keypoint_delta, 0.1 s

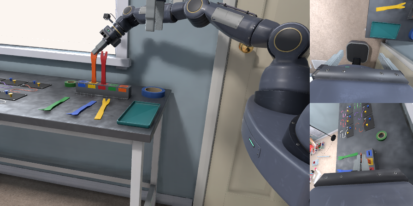R -254 153 1076, -68 71 -17, 17 38 91, 3. L 1 16 646, 0 100 0, 18 0 98, 110. Camera 344, 2 33 94, 100 -7 0

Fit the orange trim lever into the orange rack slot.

R500482500501503505499499497 L500500500500500500500500500
